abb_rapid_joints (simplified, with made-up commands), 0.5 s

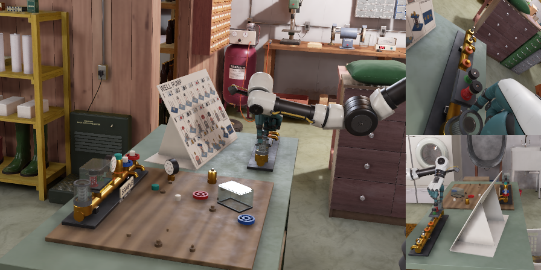R joints 39 21 59 -20 -110 102, 468 -513 989, 1 0 -100, -54 -84 0, 23, tips 14 21 124, 16 73 125, 7 45 63, -10 43 56, -22 41 51. Torso joints 446. Base. Camera 852 1140 1482, -10 -95 -28, -99 9 4
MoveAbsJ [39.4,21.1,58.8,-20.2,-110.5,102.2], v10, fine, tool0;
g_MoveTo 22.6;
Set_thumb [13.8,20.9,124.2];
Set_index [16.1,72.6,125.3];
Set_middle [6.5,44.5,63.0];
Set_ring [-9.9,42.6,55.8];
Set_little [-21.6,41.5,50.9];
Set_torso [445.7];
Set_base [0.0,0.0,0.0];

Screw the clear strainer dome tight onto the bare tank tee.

MoveAbsJ [20.7,28.7,86.5,-6.9,-94.2,66.1], v300, fine, tool0;
g_MoveTo 32.6;
Set_thumb [14.6,13.8,124.3];
Set_index [15.3,77.7,125.4];
Set_middle [6.5,43.5,70.0];
Set_ring [-9.8,40.7,63.6];
Set_little [-21.6,39.5,56.0];
Set_base [-0.1,-0.1,0.0];
